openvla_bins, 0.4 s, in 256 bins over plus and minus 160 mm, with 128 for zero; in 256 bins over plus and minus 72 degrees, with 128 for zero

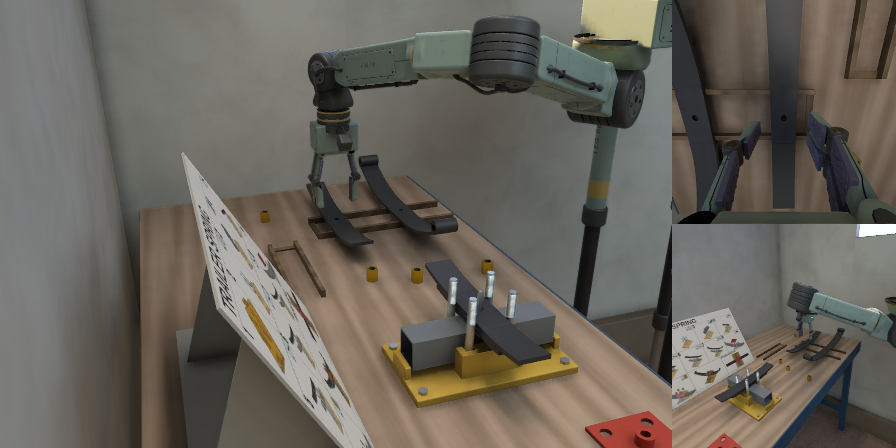R -1 -59 1281, 3 92 39, -96 13 -24, 59. Base. Camera 515, -3 -92 -39

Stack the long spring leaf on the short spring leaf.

129 154 139 129 128 128 125 128 128 128
